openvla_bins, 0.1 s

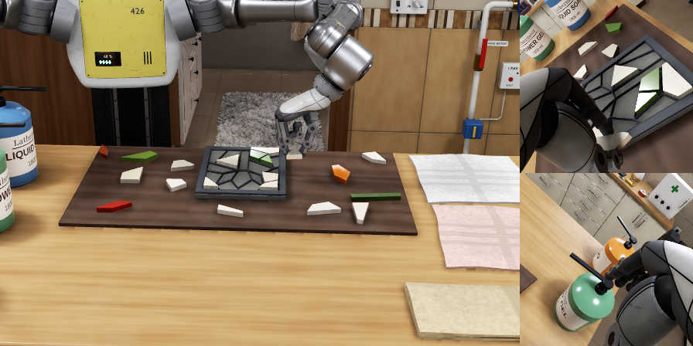R -529 -252 1466, -2 90 43, 13 43 -89, 104, tips 9 -10 133, 25 112 135, 7 113 135, -11 113 131. L 74 -50 1614, -1 91 42, 100 0 1, 9, tips 16 -33 134, 17 -66 135, 7 -49 68, -11 -46 60. Base. Camera 733, 1 -90 -43

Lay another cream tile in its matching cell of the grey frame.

128 128 128 128 128 128 255 128 128 128 128 128 128 128 128 128 128 128 128 120 132 131 128 143 135 0 128 128 128 128 128 128 128 128 128 128 128 128 128 128 128
